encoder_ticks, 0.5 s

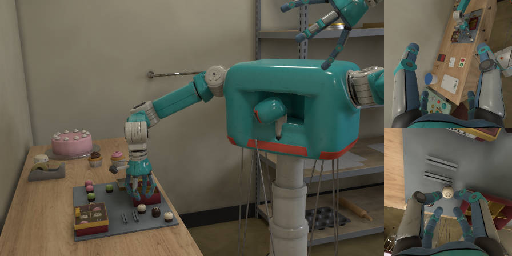R joints 39 56 -42 102 -113 94 20, 438 -328 75, -1 -1 -100, -91 -41 1, 34, tips 0 -24 123, 24 0 123, 0 24 123, -23 0 123. L joints 84 63 -22 73 -62 96 -118, 497 255 579, 21 -79 -58, -97 -26 1, 126, tips 0 73 123, 73 0 123, 0 -73 123, -73 0 123. Torso joints 485. Base. Camera 1335 607 601, -76 -60 -23, -61 79 -3
2497,2685,1571,3211,761,3122,2271,34,0,-24,123,24,0,123,0,24,123,-23,0,123,3004,2759,1799,2875,1344,3144,708,126,0,73,123,73,0,123,0,-73,123,-73,0,123,485,0,0,2048

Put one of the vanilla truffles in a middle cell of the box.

2480,2671,1556,3191,737,3092,2261,35,0,-23,123,24,0,123,0,24,122,-24,0,123,3004,2759,1799,2875,1344,3144,708,126,0,73,123,73,0,123,0,-73,123,-73,0,123,485,0,0,2048
